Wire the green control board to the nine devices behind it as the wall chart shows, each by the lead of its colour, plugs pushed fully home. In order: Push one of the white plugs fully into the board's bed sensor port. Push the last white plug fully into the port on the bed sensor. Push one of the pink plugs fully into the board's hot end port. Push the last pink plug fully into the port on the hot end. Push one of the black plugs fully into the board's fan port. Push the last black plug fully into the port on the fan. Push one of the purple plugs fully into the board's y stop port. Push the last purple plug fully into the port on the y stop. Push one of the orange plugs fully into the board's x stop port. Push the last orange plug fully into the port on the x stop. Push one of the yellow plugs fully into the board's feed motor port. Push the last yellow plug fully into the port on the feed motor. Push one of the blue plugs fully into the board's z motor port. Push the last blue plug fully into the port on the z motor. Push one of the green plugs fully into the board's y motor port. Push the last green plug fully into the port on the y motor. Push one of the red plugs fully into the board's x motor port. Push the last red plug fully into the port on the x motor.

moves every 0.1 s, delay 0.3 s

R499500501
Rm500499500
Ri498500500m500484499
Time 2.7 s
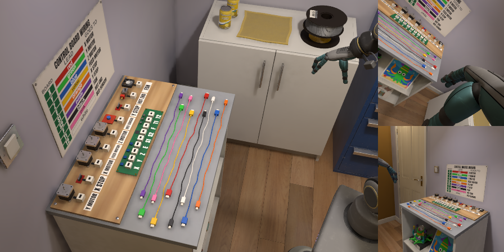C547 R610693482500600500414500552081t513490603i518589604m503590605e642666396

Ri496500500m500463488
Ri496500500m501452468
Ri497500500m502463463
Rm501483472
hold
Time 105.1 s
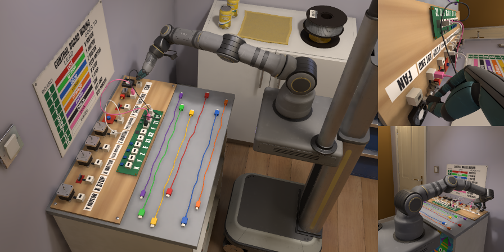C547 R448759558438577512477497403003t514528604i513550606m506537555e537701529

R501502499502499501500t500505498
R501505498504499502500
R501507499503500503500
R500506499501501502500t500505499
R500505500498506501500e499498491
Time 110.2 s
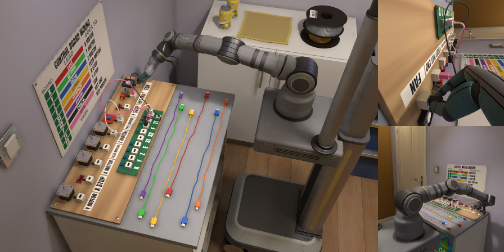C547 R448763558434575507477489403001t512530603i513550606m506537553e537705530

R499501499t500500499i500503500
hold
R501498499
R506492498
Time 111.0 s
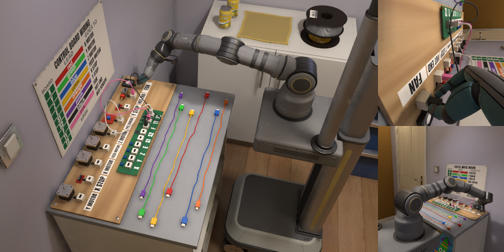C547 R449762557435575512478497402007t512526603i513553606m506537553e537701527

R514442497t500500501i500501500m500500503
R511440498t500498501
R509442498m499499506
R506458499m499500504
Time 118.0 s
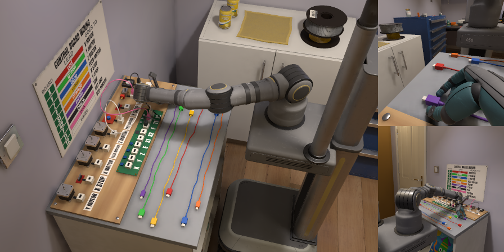C547 R491771542518569570597500475009t513524604i513555605m505537562e525720485

Rt499504500i500497500
Rt499504500i500496500
Rt499504500i500496500
Rt499501500i500499500
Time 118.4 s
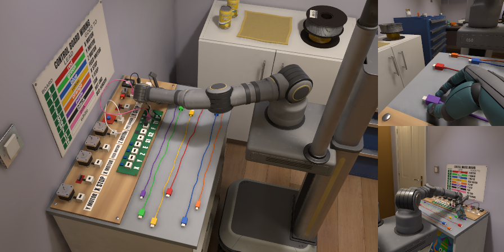C547 R491771542518569570597500475005t514527604i513553605m505537562e525720485

Rt500505498i501495498m500500499
Rt500509497i501492497m500500497
Rt500511496i502490496
Rm500500497
Rm500500497
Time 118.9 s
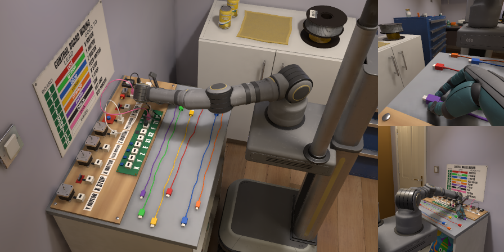C547 R491771542518569570597500475002t514529604i513551605m505537561e525720485

Ri501491497
Rm500500497
hold
hold
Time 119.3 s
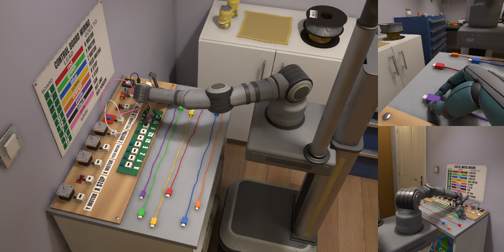C547 R491771542518569570597500475001t514530604i514551605m505537557e525720485

R499485499499501501500m500500498
R498470498497503504500
R496460496495507509500t500508497i501492498m500500498
R496459494492511513500t500505499i501495499m500501498
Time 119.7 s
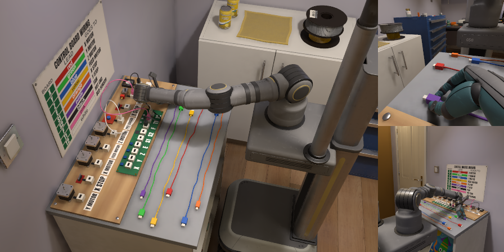C547 R491770542518570569597501474001t514530604i513551605m505537555e525720485

R495461492490514516500t500504499i501496499m500501500
R494462490489515518500m500500501
R493463489488515518500m500499502
R493464488488516519500m500499502
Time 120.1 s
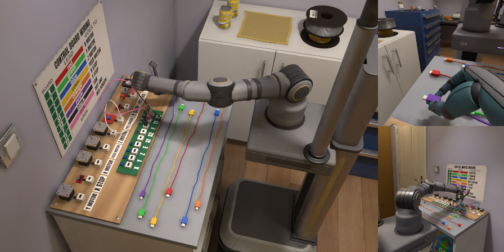C547 R489759540516576563593510465003t513530604i513551605m505538553e526710485

R491465486488516519500
R490468484489516519500
R488471481489515518500
R486475478488515518500
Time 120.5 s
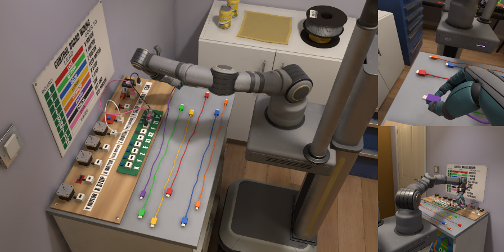C547 R487748536509586551583523448002t513530604i514552605m505537556e527699487

R485480475488515519500
R484485473488515519500
R483491471488516519500
R482495470488516519500
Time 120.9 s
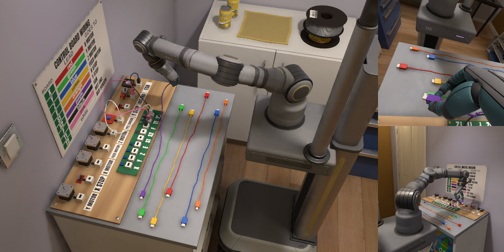C547 R481739528496592538565531431002t513530604i514552605m505537556e530690487

R482497469488516519500
R482498469489515519500
R482499469488515519500t501504499
R482500469488515519500i500496499
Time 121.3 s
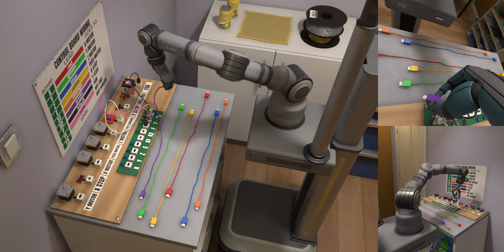C547 R475738518483594529545533417002t513530604i514552605m505537556e534684484

R482500470488516519500t501505499i500495499
R482500470489516519500
R482500469489516519500t501506498i501494498
R482501469489515519500t500504499i500495499e518486483
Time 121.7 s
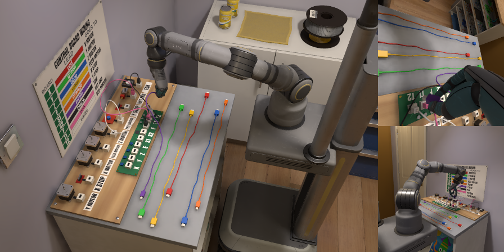C547 R469738508468592521524530408002t514530604i513552605m505537556e539679480

R483504469488515519500t500505498i501494498e517488484
R483508471488515519500t500506498m500500499
R485516474488515519500t500507498i501492498
R488523478489515519500t501509497i501492497m500501498
